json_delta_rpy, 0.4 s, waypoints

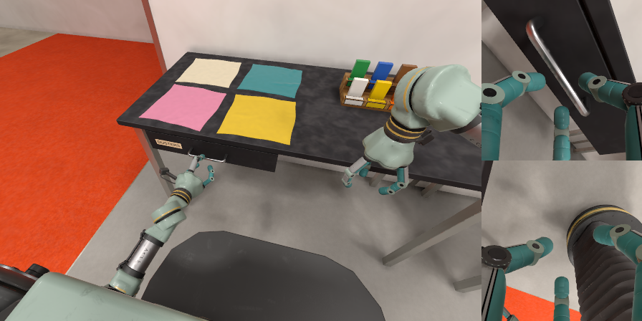R 472 -203 880, 1 0 -100, -100 1 -1, 56, tips 0 -19 147, 39 22 146, -38 22 147. L 537 273 723, 98 -1 -17, 17 0 98, 40, tips 0 28 147, 24 -14 147, -24 -14 147. Base. Head 14 49. Camera 100 19 1299, 64 16 -75, 25 -97 0

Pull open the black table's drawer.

{"right": {"position": {"x": 0.0, "y": 0.0, "z": -0.1}, "grip": 0.40, "thumb": {"thumb_x": 0.0, "thumb_y": -0.1, "thumb_z": 0.0}, "index": {"index_x": 0.0, "index_y": 0.1, "index_z": -0.1}, "middle": {"middle_x": -0.4, "middle_y": -0.1, "middle_z": 0.0}}, "left": {"position": {"x": 39.8, "y": 0.6, "z": -10.0}, "rotation": {"roll": 0.0, "pitch": 0.0, "yaw": 0.5}, "grip": 0.29, "thumb": {"thumb_x": 0.0, "thumb_y": 0.2, "thumb_z": 0.1}, "index": {"index_x": 0.3, "index_y": -0.2, "index_z": 0.1}, "middle": {"middle_x": -0.3, "middle_y": -0.2, "middle_z": 0.1}}}
